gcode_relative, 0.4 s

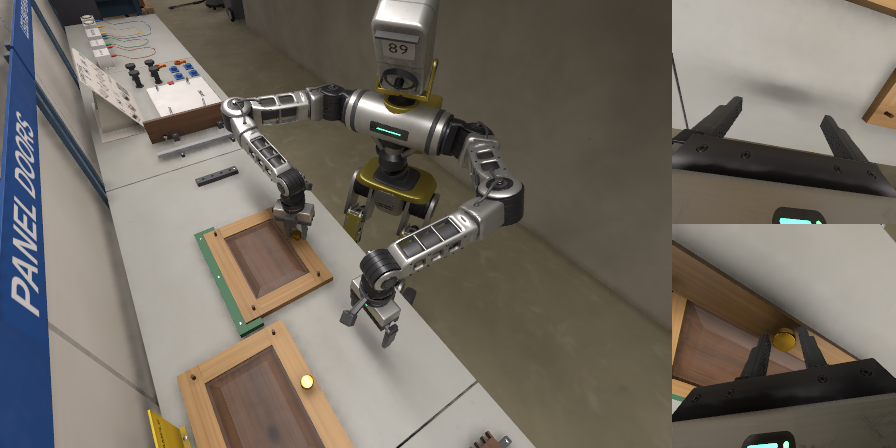R 382 -157 46, 0 0 -100, -31 95 0, 39. L 565 180 113, 0 0 -100, -46 -89 0, 110. Base. Camera 915 279 825, -59 -33 -73, -50 87 1

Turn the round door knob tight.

T1 G91 G1 X0.1 Y0.0 Z-0.4 A0.0 B0.0 C44.5 S39.3
